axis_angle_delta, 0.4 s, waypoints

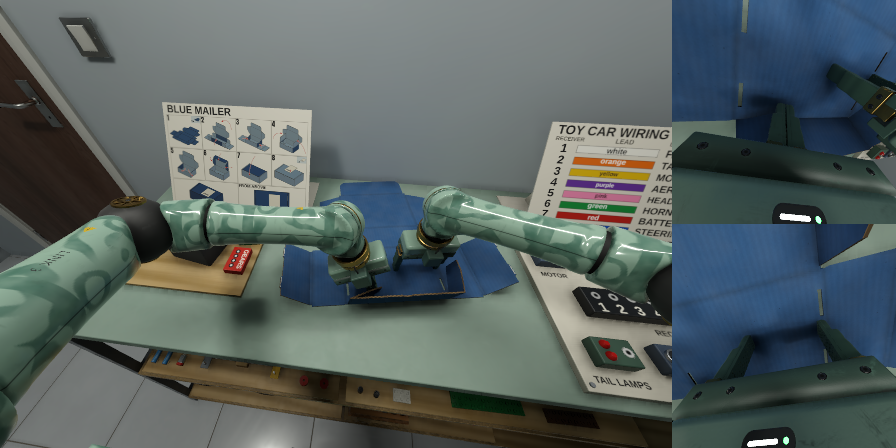R 544 -131 816, 13 3 -99, 21 -98 0, 88. L 462 -25 830, 8 -36 -93, 20 -91 37, 0. Base. Head 8 46. Camera 167 12 1319, 69 10 -71, 14 -99 0

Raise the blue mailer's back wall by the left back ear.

right position: -0.1 0.0 -1.0; rotation: 0.91 0.40 0.09 1.4; gripper: 8.8
left position: 7.0 2.5 4.4; rotation: 0.97 0.25 0.00 9.2; gripper: 2.7
